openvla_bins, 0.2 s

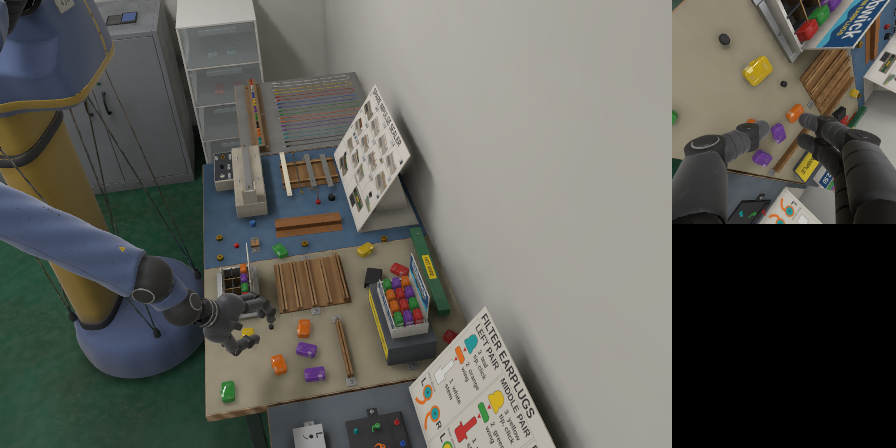R -183 244 1348, 47 30 83, 43 -90 8, 36, tips 0 -30 176, 15 28 178, -15 29 178. Base. Camera 1188, -3 -74 -67

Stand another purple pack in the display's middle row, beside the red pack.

145 147 120 91 93 100 61 128 128 128 128 128 128 128 128 128 128 128 128
